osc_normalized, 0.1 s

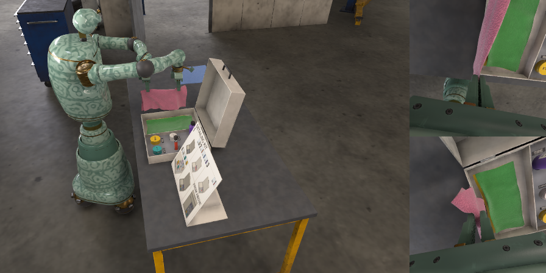R 565 -176 220, -1 0 -100, -18 -98 0, 11. L 378 -143 224, 0 0 -100, -17 -98 0, 2. Base. Camera 172 -1834 1160, 26 75 -61, 95 -32 1

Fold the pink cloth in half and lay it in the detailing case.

[0.000, 0.000, 0.000, 0.000, 0.000, 0.000, 0.87, 0.000, 0.000, 0.000, 0.000, 0.000, 0.000, 1.00, -0.012, -0.142, 0.019]
